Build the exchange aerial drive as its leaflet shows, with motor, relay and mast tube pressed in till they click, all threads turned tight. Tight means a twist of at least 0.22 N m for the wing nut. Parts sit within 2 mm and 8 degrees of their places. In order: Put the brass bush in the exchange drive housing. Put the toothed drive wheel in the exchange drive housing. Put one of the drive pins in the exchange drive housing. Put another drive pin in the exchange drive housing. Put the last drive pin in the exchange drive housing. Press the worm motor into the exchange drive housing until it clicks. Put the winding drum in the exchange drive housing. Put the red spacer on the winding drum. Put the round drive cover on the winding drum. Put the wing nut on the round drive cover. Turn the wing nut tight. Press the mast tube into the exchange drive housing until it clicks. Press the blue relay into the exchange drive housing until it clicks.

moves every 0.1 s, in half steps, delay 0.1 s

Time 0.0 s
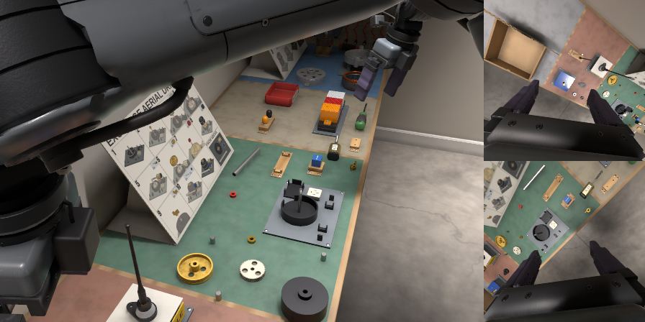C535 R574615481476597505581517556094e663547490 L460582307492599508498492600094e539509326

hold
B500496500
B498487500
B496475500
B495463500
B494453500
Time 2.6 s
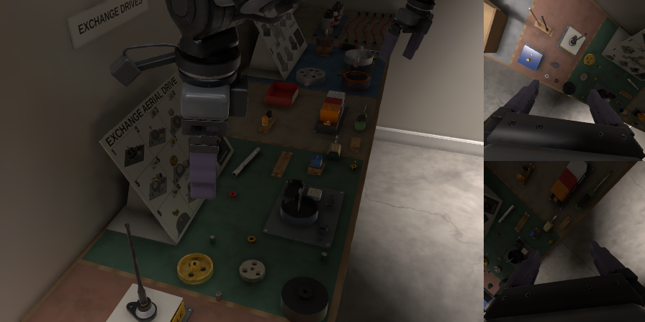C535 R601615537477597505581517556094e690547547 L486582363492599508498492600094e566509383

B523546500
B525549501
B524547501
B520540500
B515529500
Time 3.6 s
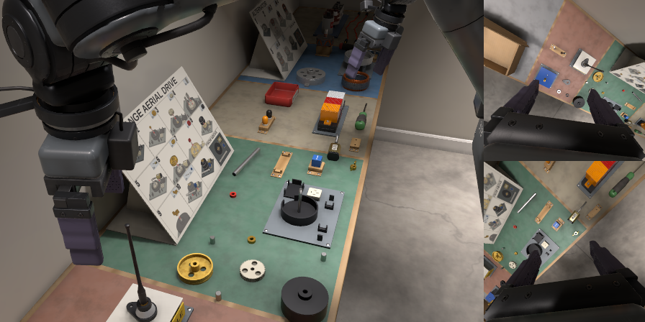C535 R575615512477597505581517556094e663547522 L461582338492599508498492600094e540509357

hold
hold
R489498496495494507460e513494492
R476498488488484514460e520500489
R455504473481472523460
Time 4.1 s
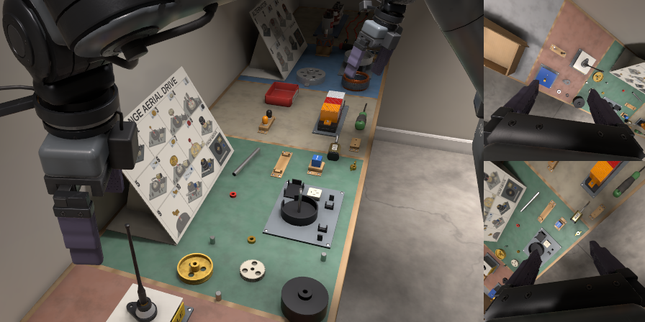C535 R573615512473596501578521558094e665546521 L461582338491599508498492600094e540509357

R434512456480462529500
R426526441486458529500
R427540435496460525460
R430548430505466521466
R434554429511470518500
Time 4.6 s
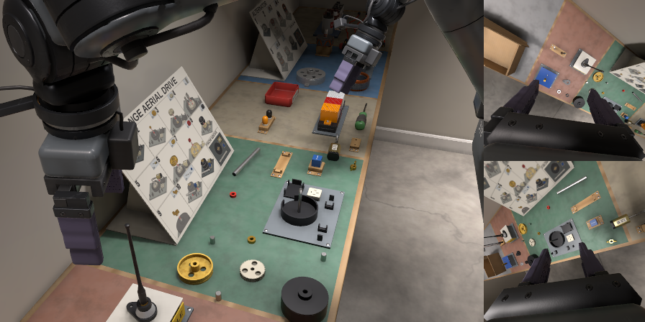C535 R555622497455587478546543578048e661557526 L461582338492599508498492600094e540509357

R436556431515474518500
R439558433517478518500
R441558432519480517500
R443560432519482517500
R443560434521484519500
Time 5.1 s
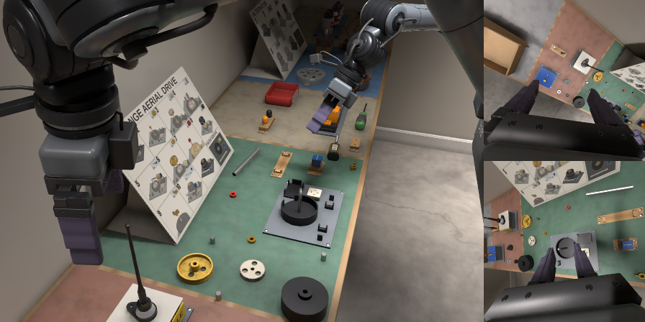C535 R538638478446582479519536591036e637586534 L461582338491599508498492600094e540509357

R443560434521486519500e425592475
R445560434520490521500
R445560436520492521500
R447560435520492521500
R449556437518494522500
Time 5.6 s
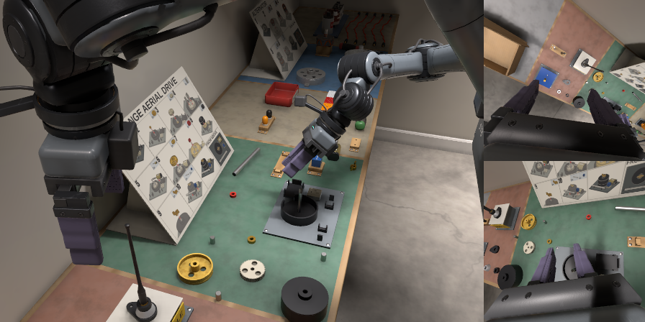C535 R522655459433574487503519598036e618613526 L461582338491599508498492600094e540509357

R457550446513498520500
R463544457511498518500
R466540463511498518500
R466540463511500518500
R465540461509502519500
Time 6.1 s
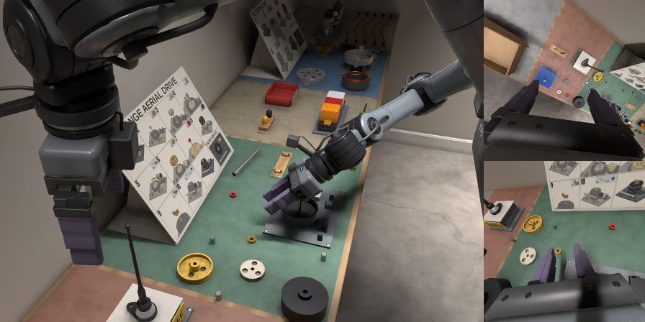C535 R511668445422563494497506600036e617631514 L461582338492599508498492600094e540509357

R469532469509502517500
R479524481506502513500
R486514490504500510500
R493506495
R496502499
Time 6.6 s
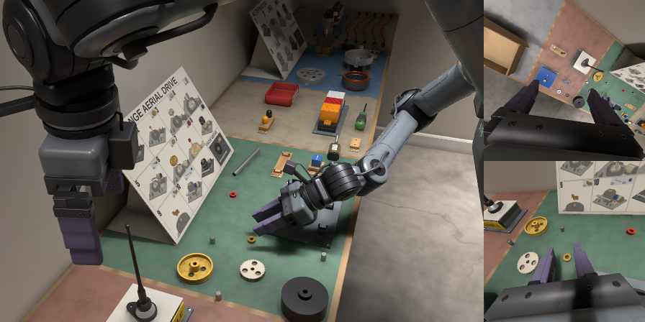C535 R505675437416554497497500600036e610638506 L461582338492599508498492600094e540509357

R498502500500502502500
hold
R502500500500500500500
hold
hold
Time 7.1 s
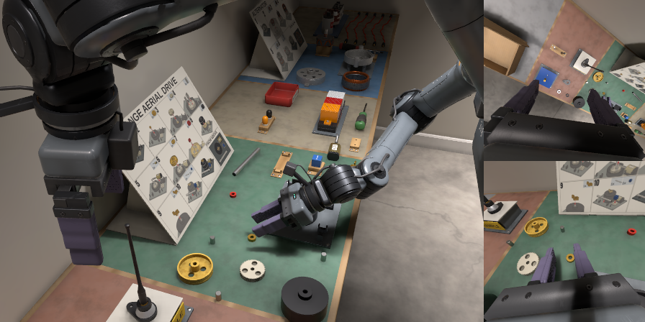C535 R505675437415553498497500600036e609638505 L461582338492599508498492600094e540509357

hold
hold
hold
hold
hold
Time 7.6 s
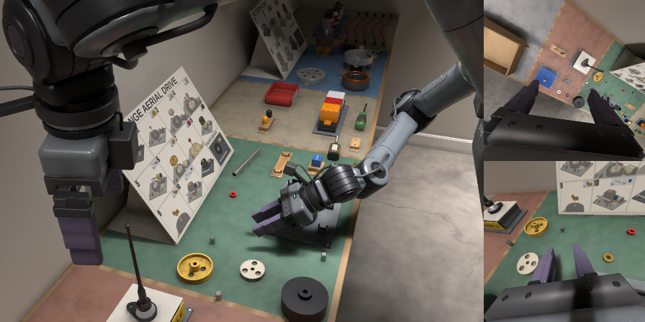C535 R505675437415553498497500600036e609638505 L461582338492599508498492600094e540509357

R500486500
R499468504500496500500e497482519
R496454513500482500500e502450552
R496448527500468502500e512422575
R500464538500454500500
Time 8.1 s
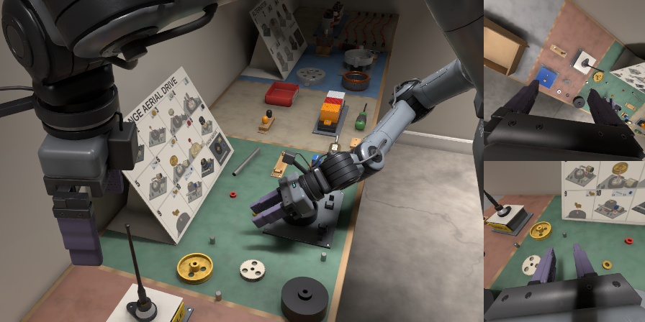C535 R504667439415552490488500599036e609633510 L461582337492599508498492600094e540509357

R503486544500440498500
R506500548500436498500
R506504550500436498500
R508504551500434498500
R508502553500434498500
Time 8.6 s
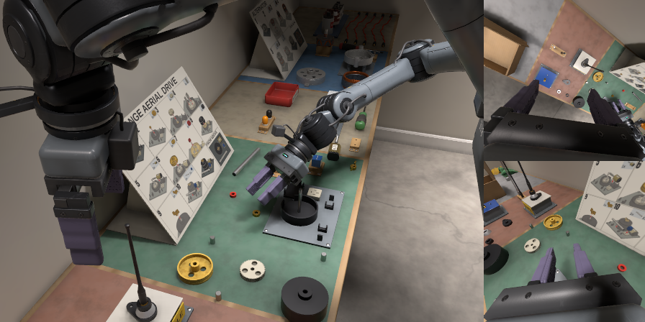C535 R505665452434553447437499578036e614612526 L461582338492599508498492600094e540509357

R506506552500436498500
R506512548500440500500
R503526530498452500500
R500542510500468500500
R499542496500484500500
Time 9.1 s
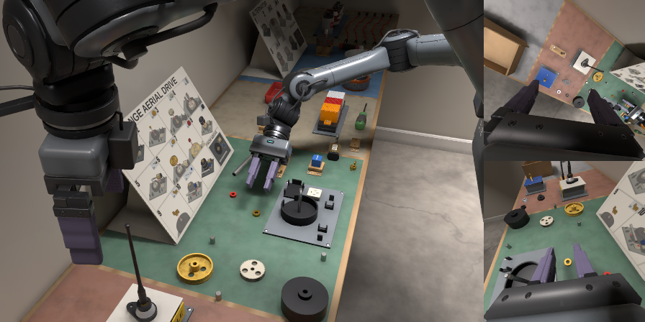C535 R506669463469553421407500536036e602605526 L461582338491599508498492600094e540509357

R499528492
R497516496
R498510498
hold
hold
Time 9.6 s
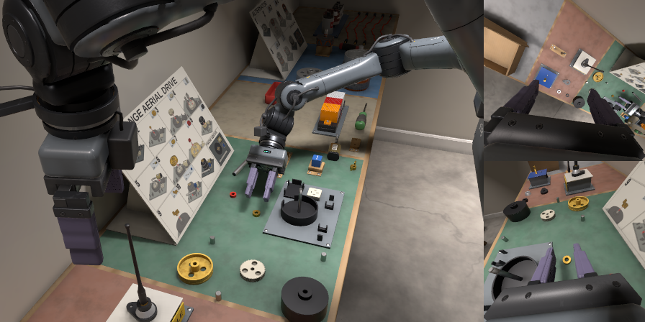C535 R506675462473553419405500532036e596607523 L461582338491599508498492600094e540509357

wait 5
R499510494
R498524488
R497536484
R498540486
R499532494
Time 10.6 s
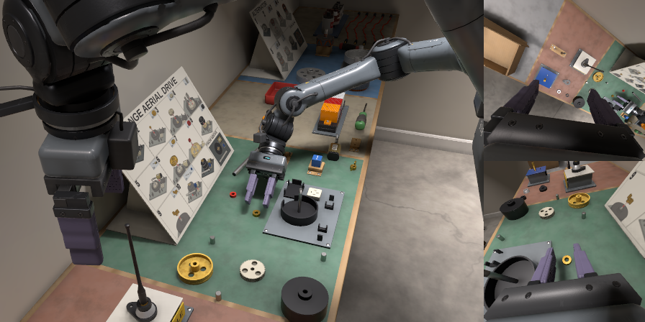C535 R506680460473553420405500532036e595610521 L461582338492599508498492600094e540509357

R500522498
hold
R500504500
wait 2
R500502500502500500477
hold
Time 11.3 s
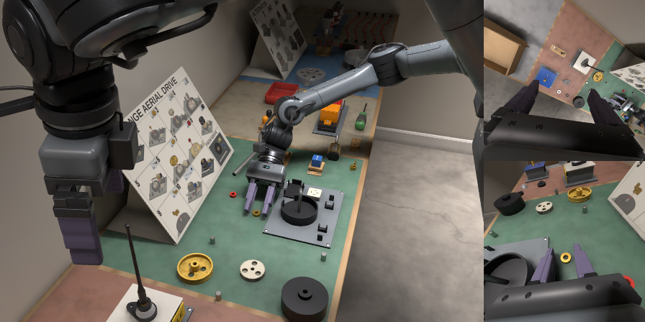C535 R506685459473552419405500532036e593612520 L461582338491599508498492600094e540509357

hold
hold
hold
hold
R500502500500500500494
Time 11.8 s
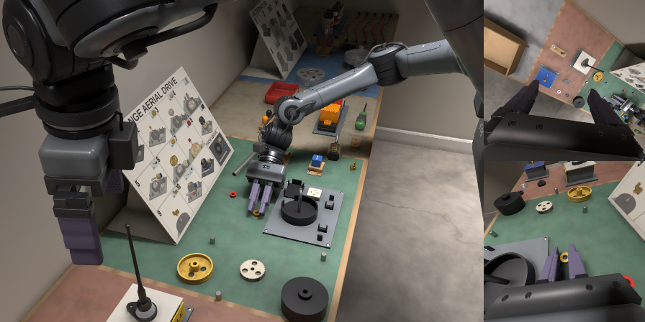C535 R506685459473553419405500532019e593612520 L461582338492599508498492600094e540509357

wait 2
R500488500
R502470500
R510444500500506500500
R524428500500514500500
R547430501500526500500
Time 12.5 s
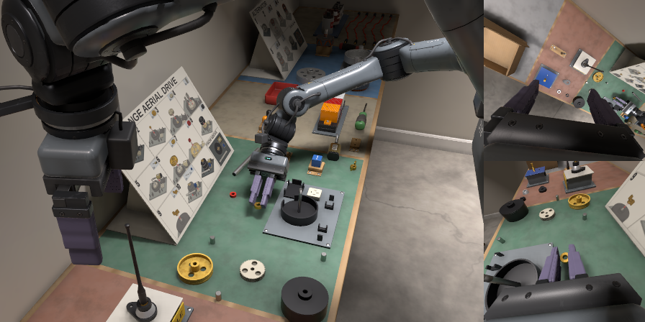C535 R507676459470553421406500535019e597609522 L461582338491599508498492600094e540509357

R562440498498538500500
R573448499498542500500
R573454499498542500500
R562464498498538500500
R552476498498530500500
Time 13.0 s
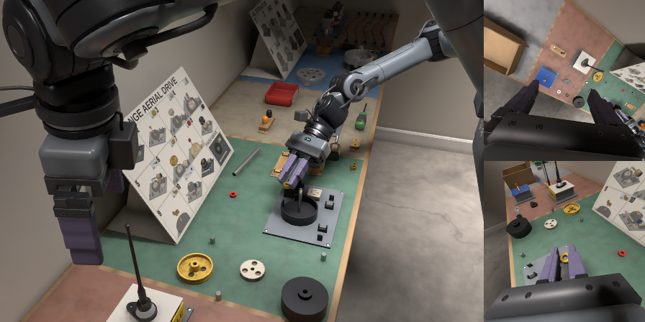C535 R525661459444553437425500566019e627600532 L461582338492599508498492600094e540509357

R532494499500518502500
R514510500500508502500
R504512497
R502508498
R500504500
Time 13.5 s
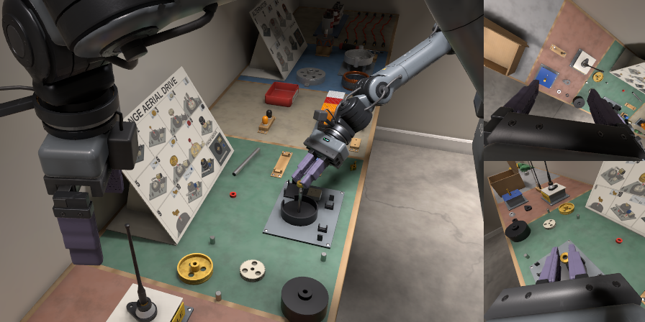C535 R531661459436553444434500575019e636595533 L461582338491599508498492600094e540509357

hold
hold
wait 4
R500506500
R502512500
R502514498
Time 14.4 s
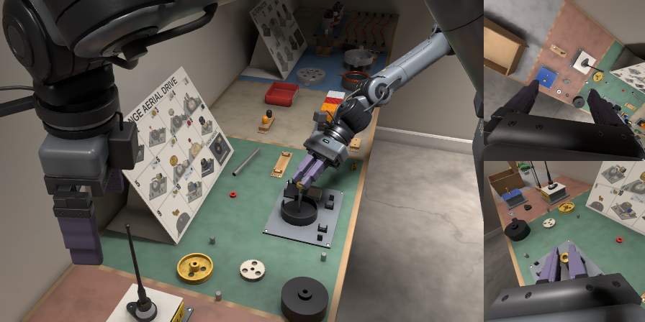C535 R531662459436553444434500575019e636596533 L461582338492599508498492600094e540509357

R500516500
R500524500
R500534500
R500548500500502500500
R502558500
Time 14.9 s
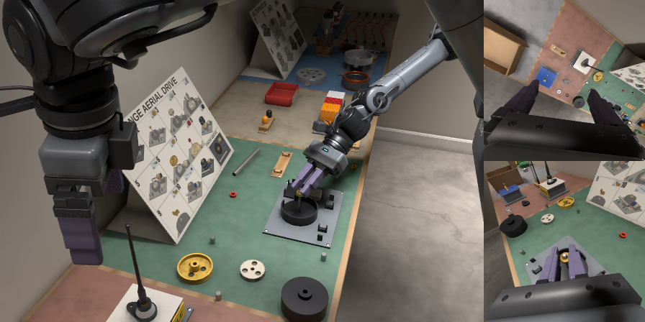C535 R531669459436553444434500575019e635599532 L461582338492599508498492600094e540509357

R500556498
R500546500
R502532500
R502520500
R500510500
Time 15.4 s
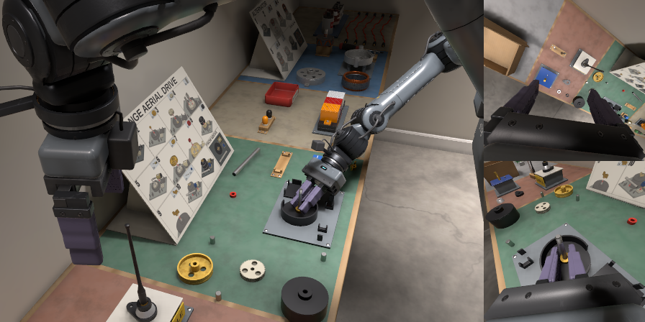C535 R531682459436553444435500576019e633606530 L461582338491599508498492600094e540509357

hold
hold
R500504500502500498510
R500504500502500498505
hold
R502504500500500500500
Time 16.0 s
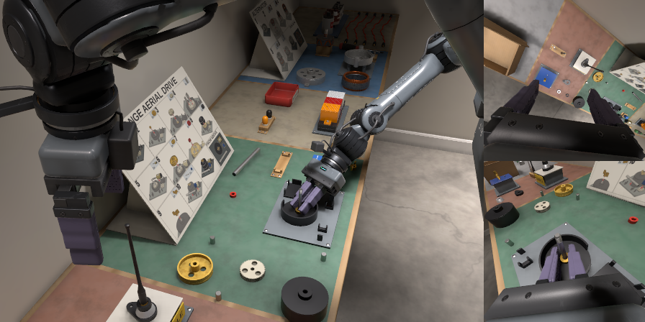C535 R531682459436553444434500575019e633606529 L461582338492599508498492600094e540509357

hold
hold
R500504500
hold
R500496500
R500482500
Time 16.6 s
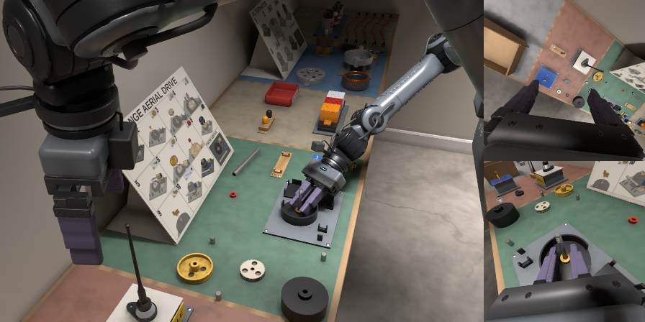C535 R531682459436552444434500575024e633606529 L461582338491599508498492600094e540509357

R500472500
R500472500
R500480500
hold
hold
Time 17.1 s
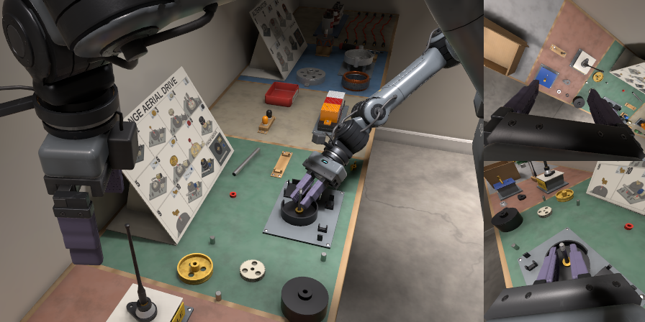C535 R531676458436553444434500575024e634603530 L461582338492599508498492600094e540509357

hold
R498484500500500500540
R498464500500500500540
R500440498500500500540
R494428491500498500540
R478446463500490500538e470494505
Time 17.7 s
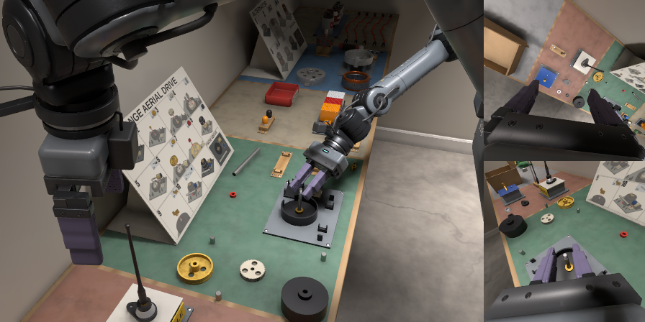C535 R531666458436553444434500575039e635599532 L461582338492599508498492600094e540509357

R459478434502484500500e436532494
R448502417502480500500
R450516413500480498500
R450520415500480498500
R450520415502480500500
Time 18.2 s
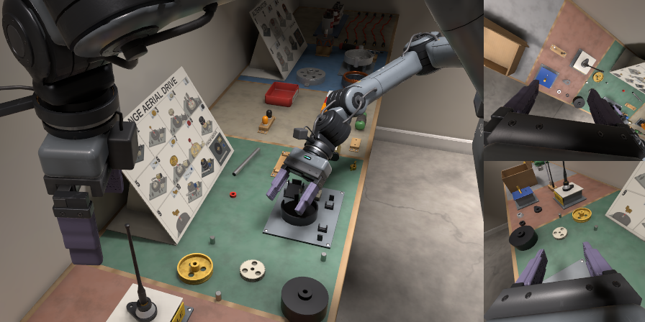C535 R519664438446554435423500564070e619608529 L461582338491599508498492600094e540509357

R450520415502480500500
R453522418502480500500
R459526432502484500500
R469526448500490498500
R483526468500494498500
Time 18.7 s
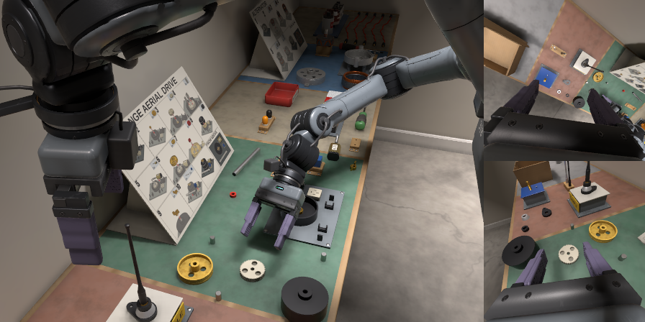C535 R506670417459555427413500549070e594619516 L461582338491599508498492600094e540509357

R492522485
R497514494
R498508498
hold
R500500500
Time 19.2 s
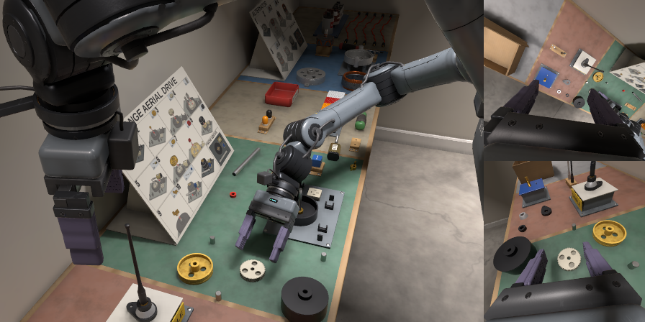C535 R504674414460555426412500548070e590622511 L461582338492599508498492600094e540509357

hold
hold
R495510495
R493524491
R490536489
R493540491
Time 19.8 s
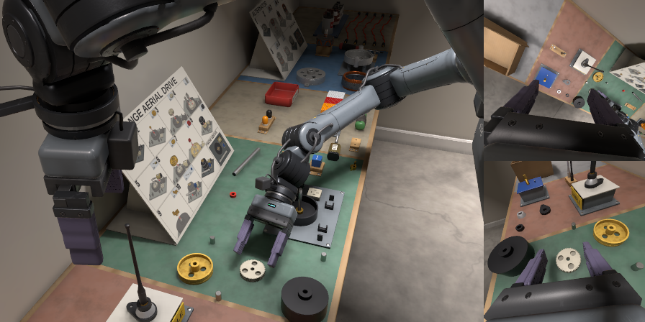C535 R503678412460555426412500548070e589623510 L461582338491599508498492600094e540509357

R495534495
R498522498
R500510500
hold
R500500500
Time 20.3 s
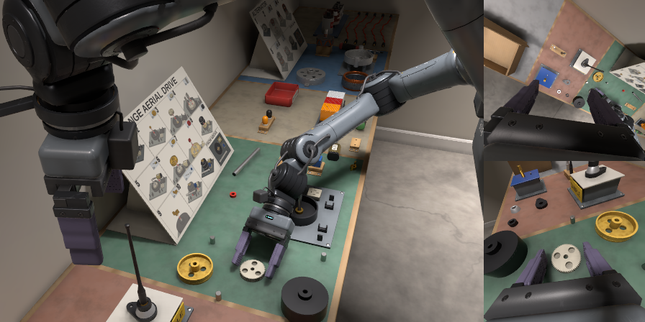C535 R502684411460555426412500548070e588626507 L461582338492599508498492600094e540509357

hold
R500500500500500500479
hold
hold
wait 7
R500484500
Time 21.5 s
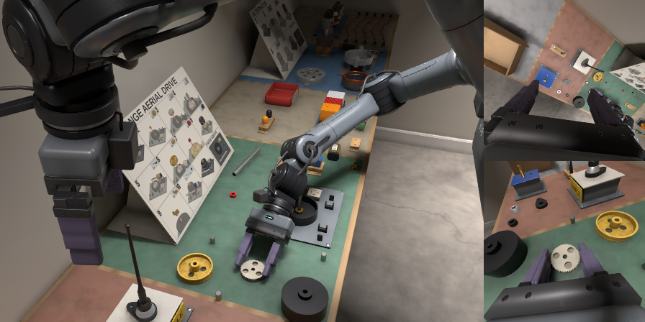C535 R502684411460555426412500548055e588626506 L461582338492599508498492600094e540509357

R503464504
R507444517500506502500
R517432532500512500500
R533442552500518500500
R542456570500524500500
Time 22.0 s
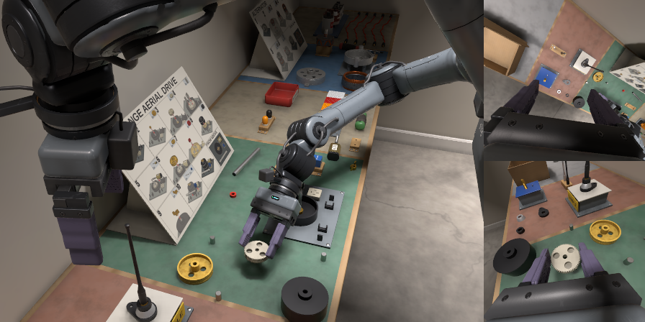C535 R505671416455555429415500553055e592622512 L461582338492599508498492600094e540509357

R549468579500528500500
R550474583500528500500
R550476583498530500500
R550476583498530500500
R550476583500530500500
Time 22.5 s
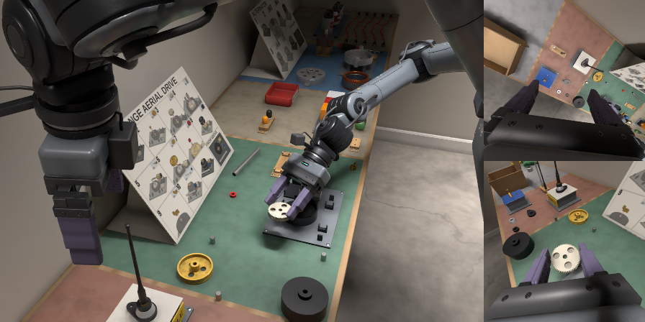C535 R519663439438555444433500574055e616613526 L461582338492599508498492600094e540509357

R549478581500528500500
R542484570500524500500
R533490555500518500500
R519502533500512500500
R508514515500506500500
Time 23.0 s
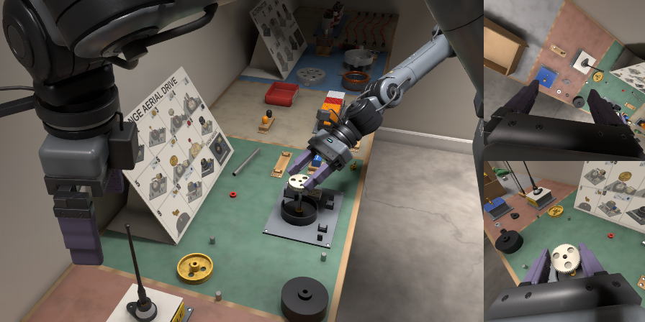C535 R531658458427555459451500587055e637597532 L461582338492599508498492600094e540509357

R503516504
R500508500
hold
hold
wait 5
R500506500
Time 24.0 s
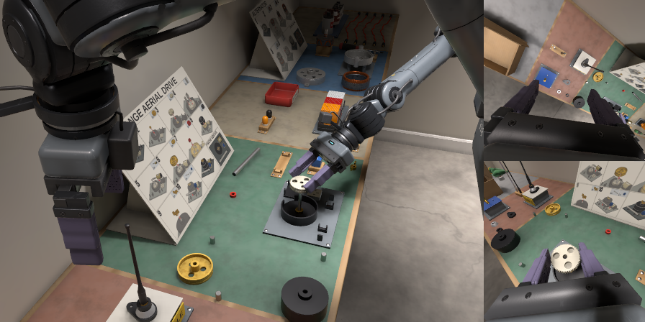C535 R531661459427555460453500588055e638597532 L461582338492599508498492600094e540509357

R498512502
R500514500
R500514500
R500520502
R500530500500500500500
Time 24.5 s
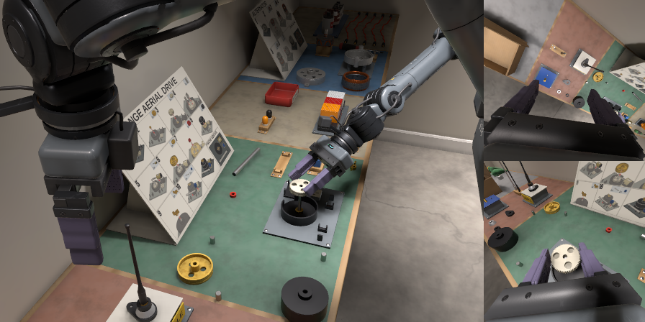C535 R531664459426555461453500588055e638598532 L461582338492599508498492600094e540509357

R500542498
R500554500
R500552500e489524494
R500540500
R500528500
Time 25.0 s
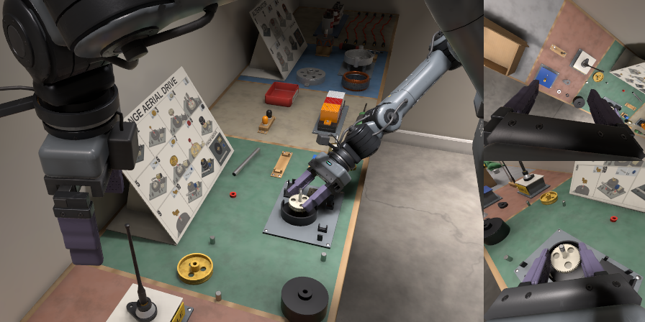C535 R531677459426555461453500588055e636604530 L461582338492599508498492600094e540509357

R500518500
R500508500
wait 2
R500504500500500500510
R500504500500500500505
hold
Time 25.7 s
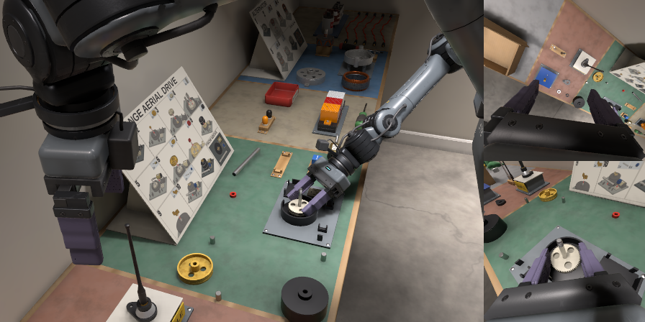C535 R531679459426554460453500588055e635606529 L461582338492599508498492600094e540509357

hold
hold
hold
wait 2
R500482500
R497462496
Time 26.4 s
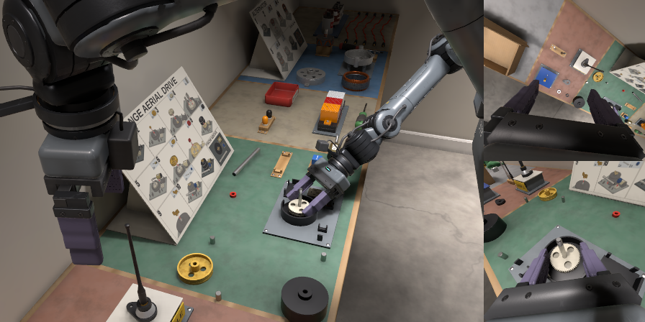C535 R531680459426555460453500588060e635607529 L461582338492599508498492600094e540509357

R487442484
R476430465
R460448442502498498500
R447476423
R440496414500498500500
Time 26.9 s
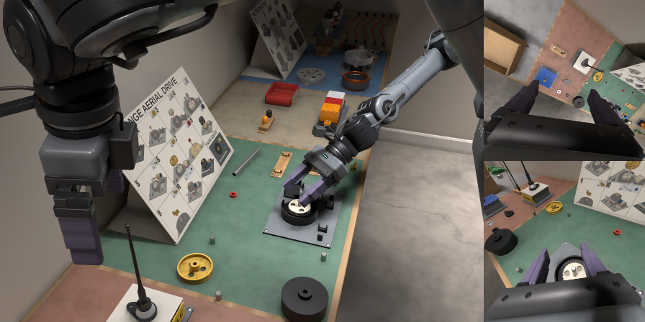C535 R526666452427555460452500588060e630606530 L461582338492599508498492600094e540509357

R439510412500498500500
R441514412500498498500e411560451
R441514412500496498500
R440514414
R442516414502498500500
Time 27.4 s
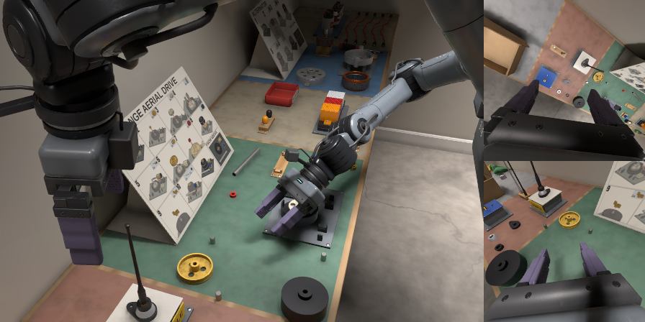C535 R509668427428556459450500587060e607624517 L461582338491599508498492600094e540509357

R442514414502498500500
R442512416
R447512423500498498500
R457512436
R469506456500498500500
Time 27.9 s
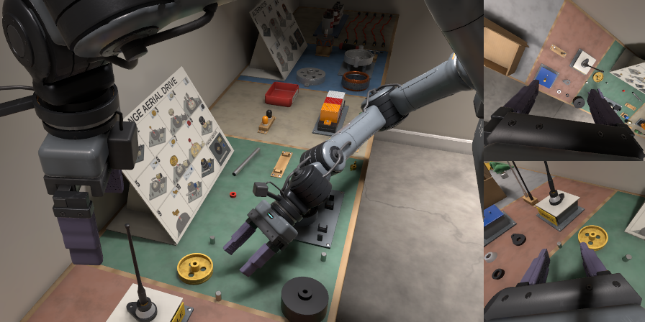C535 R493672404430557458448500586060e587633498 L461582338491599508498492600094e540509357

R481504473
R490504485
R495502493
hold
hold
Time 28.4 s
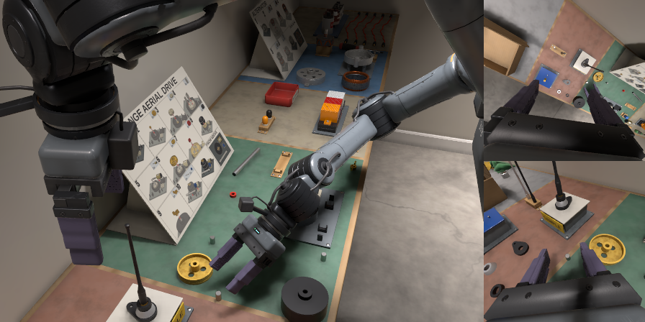C535 R487673396430557457448500585060e581635491 L461582338492599508498492600094e540509357

hold
hold
R493510497502500500466
R487522494
R485534492500500500500
R487540492
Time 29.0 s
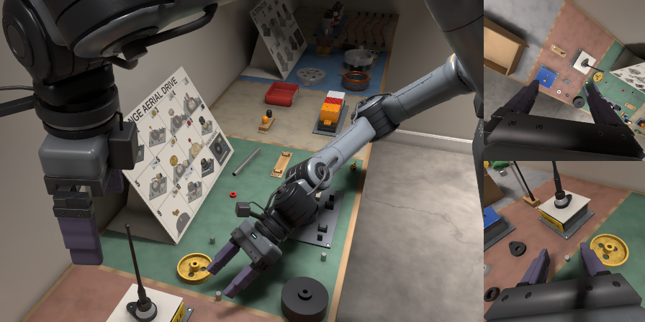C535 R485676395430557457448500585059e580635489 L461582338491599508498492600094e540509357

R491534495
R498522498
R500512502
hold
R500500500
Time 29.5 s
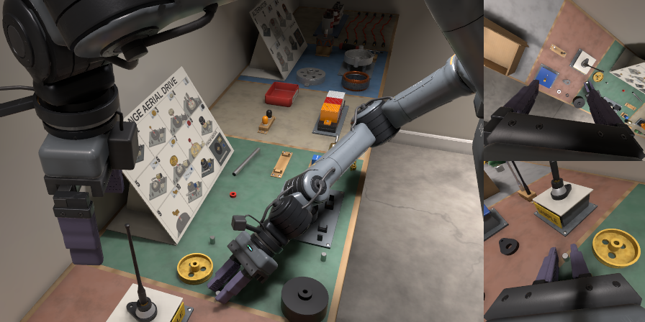C535 R484683395430557457448500585026e579636486 L461582338492599508498492600094e540509357

hold
R500500500500500500482
hold
hold
hold
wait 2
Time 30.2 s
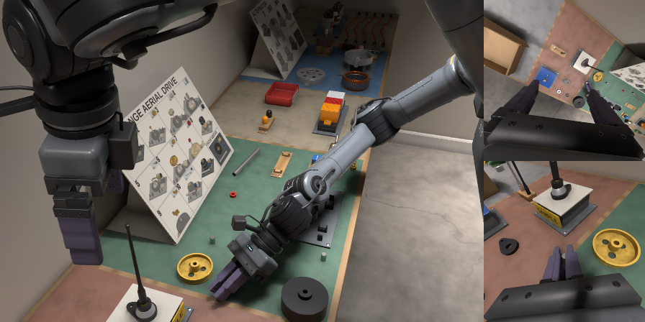C535 R484683395430557457448500585011e580636486 L461582338492599508498492600094e540509357

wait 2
R500482500
R500460500
R505436507
R510420515
R521416529500498500500
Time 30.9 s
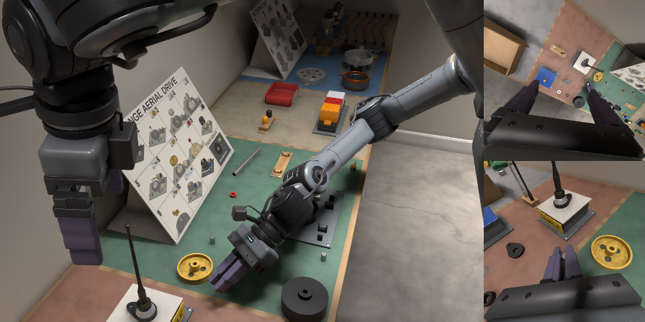C535 R484675395430557457448500585011e579634489 L461582338491599508498492600094e540509357

R533422543500496500500
R544438562500494500500
R554458572500494498500
R561476579500494498500
R564490581500494500500
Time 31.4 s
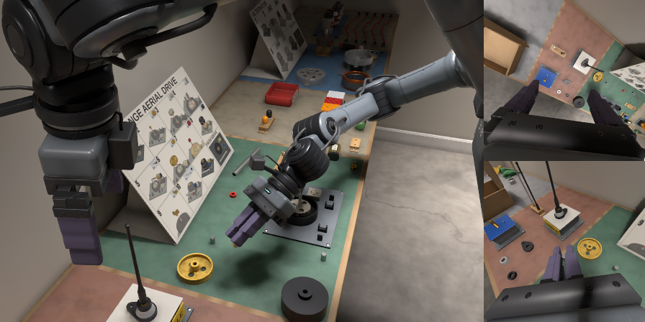C535 R495656409432557455445500583011e585627504 L461582338492599508498492600094e540509357

R564498583500494500500
R564500585500494500500
R562500585500494500500
R564500583500492500500
R564500583500492500500
